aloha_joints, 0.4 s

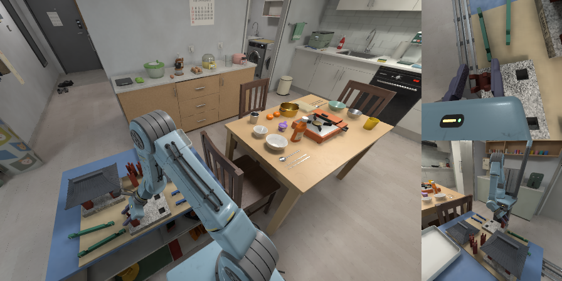R joints -17 51 4 118 88 55 -1, 477 302 126, 2 80 -60, 100 -3 -1, 43. Torso joints 542. Base. Camera 13 141 809, 66 -39 -65, -51 -86 0
[-0.296, 0.883, 0.062, 2.065, 1.529, 0.964, -0.024, 0.60, 0.542, 0.000, 0.000, 0.000]

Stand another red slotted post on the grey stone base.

[-0.292, 0.808, 0.021, 1.989, 1.572, 0.927, 0.168, 0.60, 0.542, 0.000, 0.000, 0.000]
